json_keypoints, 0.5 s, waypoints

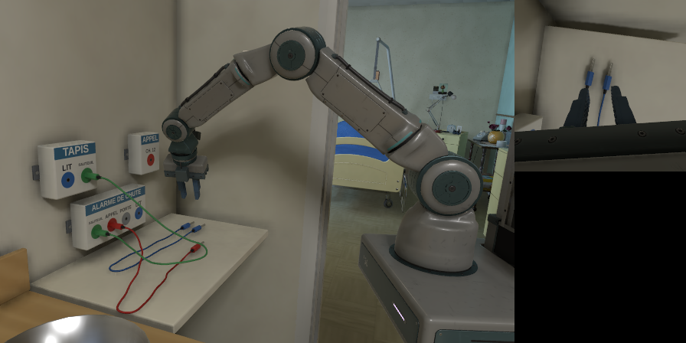R 607 -319 119, -6 -41 -91, -99 14 0, 29. Base. Camera 436 711 408, -2 -98 -20, -100 1 5
{"arm": {"points": [614.1, -269.3, 228.6, 630.8, -322.0, 119.4, 582.8, -315.3, 119.6]}, "base": [0.0, 0.0, 0.000]}

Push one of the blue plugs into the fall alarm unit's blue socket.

{"arm": {"points": [650.1, -305.4, 158.9, 650.6, -361.8, 50.3, 606.6, -341.2, 50.2]}}
